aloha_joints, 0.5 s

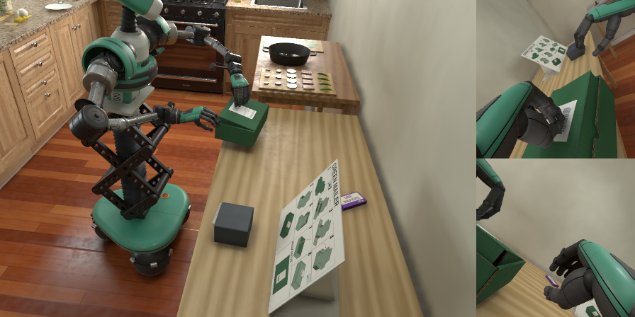R joints 40 75 -78 142 132 61 -75, 435 -157 161, 76 13 -64, 63 11 77, 26, tips 15 26 125, 21 67 125, 4 67 125, -13 67 121, -28 70 109. L joints 75 57 -78 110 97 -34 -24, 493 54 163, 15 -31 -94, -39 85 -34, 0, tips 13 -40 121, 21 -48 125, 4 -50 124, -13 -52 122, -28 -53 109. Torso joints 268. Base. Camera 742 -1461 935, -12 81 -57, 98 18 5
[1.305, 0.992, -1.367, 1.917, 1.697, -0.588, -0.422, 0.00, 0.013, -0.040, 0.121, 0.021, -0.048, 0.125, 0.004, -0.050, 0.124, -0.013, -0.052, 0.122, -0.028, -0.053, 0.109, 0.693, 1.313, -1.369, 2.475, 2.304, 1.073, -1.307, 0.27, 0.015, 0.026, 0.125, 0.021, 0.067, 0.125, 0.004, 0.067, 0.125, -0.013, 0.067, 0.121, -0.028, 0.070, 0.109, 0.268, 0.000, 0.000, 0.000]

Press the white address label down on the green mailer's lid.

[1.290, 1.194, -1.269, 1.911, 2.005, -0.708, -0.720, 0.25, 0.016, -0.025, 0.125, 0.021, -0.064, 0.126, 0.004, -0.064, 0.125, -0.013, -0.064, 0.122, -0.028, -0.066, 0.109, 0.694, 1.315, -1.368, 2.475, 2.305, 1.072, -1.305, 0.27, 0.015, 0.027, 0.125, 0.021, 0.067, 0.125, 0.004, 0.067, 0.125, -0.013, 0.068, 0.121, -0.028, 0.070, 0.109, 0.268, 0.000, 0.000, 0.000]
